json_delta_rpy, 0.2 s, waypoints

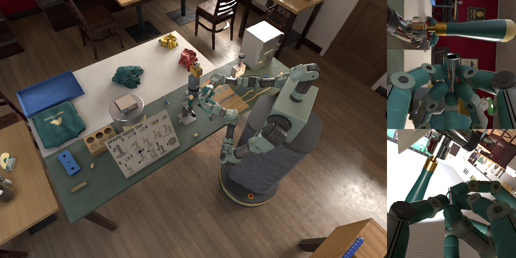R 546 43 216, -1 100 0, -100 -1 0, 11, tips 0 -13 147, 11 8 147, -12 7 146. L 539 60 216, 100 4 0, -2 52 85, 19, tips 0 15 146, 12 -7 146, -19 -12 146. Base. Camera 141 929 1385, 24 -48 -85, -87 -50 3

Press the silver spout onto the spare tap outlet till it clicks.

{"right": {"position": {"x": -0.2, "y": -0.6, "z": 0.4}, "grip": 0.22, "thumb": {"thumb_x": 0.0, "thumb_y": -12.8, "thumb_z": -0.3}, "index": {"index_x": 11.6, "index_y": 5.6, "index_z": -0.2}, "middle": {"middle_x": -11.3, "middle_y": 6.2, "middle_z": -0.1}}, "left": {"position": {"x": -0.3, "y": 0.0, "z": -0.4}, "grip": 0.03, "thumb": {"thumb_x": 0.0, "thumb_y": -7.1, "thumb_z": -3.1}, "index": {"index_x": -9.1, "index_y": 7.7, "index_z": -5.4}, "middle": {"middle_x": 8.6, "middle_y": 4.9, "middle_z": -3.5}}, "base": {"forward": -0.1, "left": 0.0, "turn_left": 0.0}}
